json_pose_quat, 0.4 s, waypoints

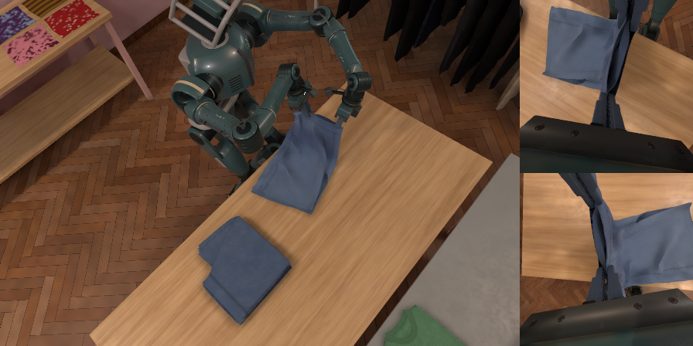R 403 -10 997, 34 1 -94, 2 -100 0, 7. L 529 -13 998, -20 -22 -95, -1 98 -22, 3. Base. Camera 786 -807 2135, -33 37 -87, 87 47 -12
{"right": {"position": [0.403, -0.010, 0.997], "rotation": [0.004, -0.985, -0.009, -0.171], "gripper": 0.007}, "left": {"position": [0.529, -0.013, 0.998], "rotation": [0.102, -0.008, -0.989, 0.111], "gripper": 0.003}, "base": [0.000, 0.000, 0.000]}

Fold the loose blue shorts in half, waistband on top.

{"left": {"gripper": 0.000}, "base": [0.007, -0.054, -0.001]}
